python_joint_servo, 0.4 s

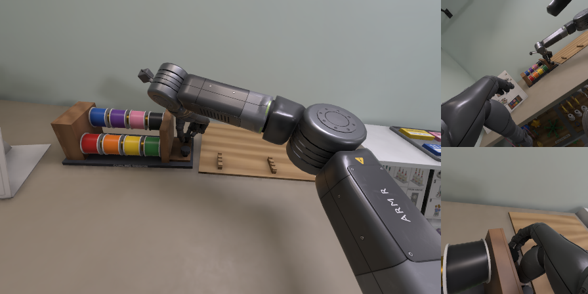R joints 121 21 -96 69 63 -94 108, 720 -169 846, 16 9 -98, 52 -85 1, 30, tips 8 25 123, 24 68 125, 7 71 125, -10 42 57, -22 41 52. L joints 149 108 -37 128 136 -97 22, 200 331 1066, 45 -21 -87, -79 37 -50, 96, tips 15 12 123, 21 -106 124, 4 -106 125, -13 -107 122, -28 -104 102. Torso joints 98. Base. Head -24 20. Camera 240 -36 1172, 71 -39 -59, -39 -91 13
right.servo_j([2.105, 0.360, -1.681, 1.212, 1.099, -1.637, 1.893])
right.gripper.move(0.030)
right.move_thumb(0.008, 0.025, 0.123)
right.move_index(0.024, 0.068, 0.125)
right.move_middle(0.007, 0.071, 0.125)
right.move_ring(-0.010, 0.042, 0.057)
right.move_little(-0.022, 0.041, 0.052)
left.servo_j([2.605, 1.891, -0.645, 2.237, 2.374, -1.692, 0.379])
left.gripper.move(0.096)
left.move_thumb(0.015, 0.012, 0.123)
left.move_index(0.021, -0.106, 0.124)
left.move_middle(0.004, -0.106, 0.125)
left.move_ring(-0.013, -0.107, 0.122)
left.move_little(-0.028, -0.104, 0.102)
torso.move(0.098)
base.move(0.000, 0.000, 0.000)
head.move(-0.421, 0.344)

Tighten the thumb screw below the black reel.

right.servo_j([2.095, 0.471, -1.656, 1.328, 1.093, -1.474, 1.664])
right.gripper.move(0.037)
right.move_thumb(0.014, 0.020, 0.124)
right.move_index(0.024, 0.071, 0.125)
right.move_middle(0.006, 0.073, 0.125)
right.move_ring(-0.010, 0.041, 0.065)
right.move_little(-0.021, 0.040, 0.058)
left.servo_j([2.606, 1.894, -0.650, 2.239, 2.374, -1.690, 0.376])
